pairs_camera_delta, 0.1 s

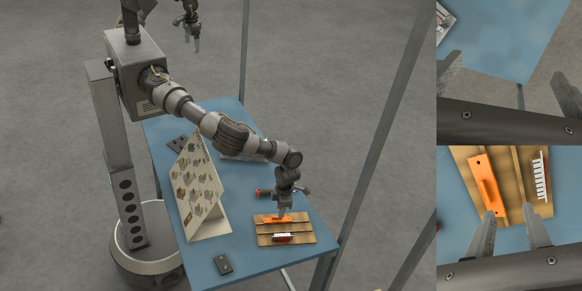R 248 259 1474, -1 76 65, 5 65 -76, 33. L -127 -490 1809, 0 77 64, -43 -58 69, 110. Base. Camera 2124, 0 -76 -64

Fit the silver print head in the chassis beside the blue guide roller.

R: position x=+15 y=+43 z=-25 rotation rx=-0.2 ry=-0.1 rz=-0.7 | L: position x=+0 y=+0 z=+0 | base forward=+0 left=+0 turn_left=+0.0
